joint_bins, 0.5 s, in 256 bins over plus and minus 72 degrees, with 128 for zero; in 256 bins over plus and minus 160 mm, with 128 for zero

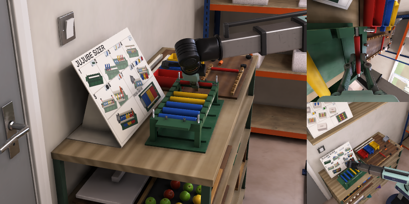R joints 63 84 113 111 -41 -103 23, 199 -611 941, -70 -2 -71, -71 -3 71, 13. Torso joints 690. Base. Camera 1658 -281 1526, -87 -29 -41, -32 95 -1

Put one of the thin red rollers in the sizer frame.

128 128 128 128 128 128 128 61 128 128 128 128
